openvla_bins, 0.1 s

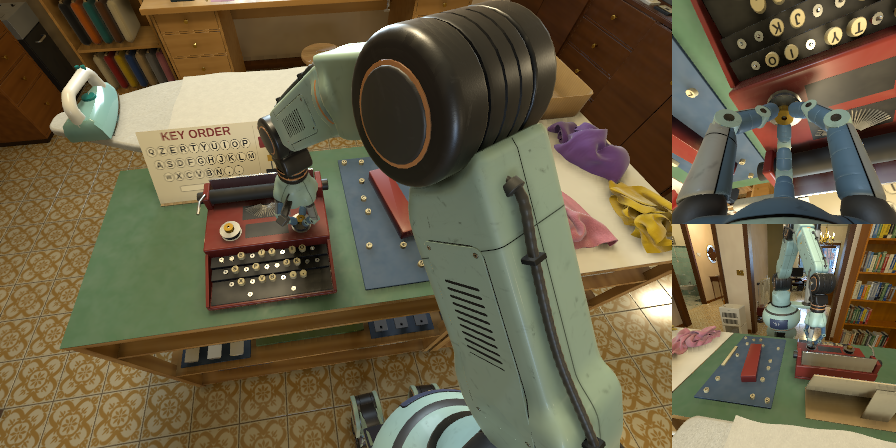R -84 -15 721, 0 56 83, -76 -54 37, 15, tips 0 -15 146, 14 6 146, -14 8 145. Base. Head -8 56. Camera 1515, 0 -56 -83

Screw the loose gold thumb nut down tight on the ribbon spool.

128 129 128 128 147 157 0 128 128 128 128 128 128 128 128 128 128 128 128 128 128
